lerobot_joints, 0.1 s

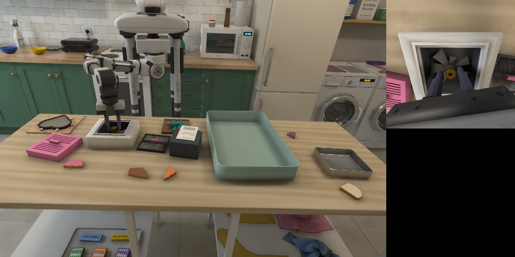R joints 69 102 -87 93 -78 93 21, 740 -198 63, 0 -1 -100, -6 100 -1, 34. Torso joints 554. Base. Camera 1659 -14 567, -85 16 -50, 17 98 3
{"j1.pos": 68.9, "j2.pos": 102.3, "j3.pos": -86.8, "j4.pos": 93.0, "j5.pos": -78.0, "j6.pos": 92.7, "j7.pos": 21.0, "grip.pos": 31, "t1.pos": 554.5, "forward.pos": 0.0, "left.pos": 0.0, "turn_left.pos": 0.0}

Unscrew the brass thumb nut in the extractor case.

{"j1.pos": 68.8, "j2.pos": 104.1, "j3.pos": -88.6, "j4.pos": 92.7, "j5.pos": -76.0, "j6.pos": 91.2, "j7.pos": 48.9, "grip.pos": 31, "t1.pos": 554.5, "forward.pos": 0.0, "left.pos": 0.0, "turn_left.pos": 0.0}
